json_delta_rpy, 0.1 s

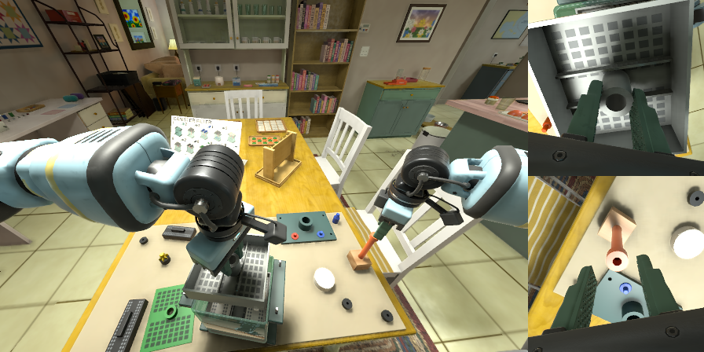R 430 -352 204, 0 0 -100, -71 71 0, 40. L 346 41 269, 1 0 -100, -83 56 -1, 27. Base. Camera 173 -8 617, 78 -7 -62, -9 -100 0

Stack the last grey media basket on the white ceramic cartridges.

{"left": {"position": {"x": -2.1, "y": -0.4, "z": -5.3}, "rotation": {"roll": 0.0, "pitch": 0.1, "yaw": -0.4}, "grip": 0.00}}
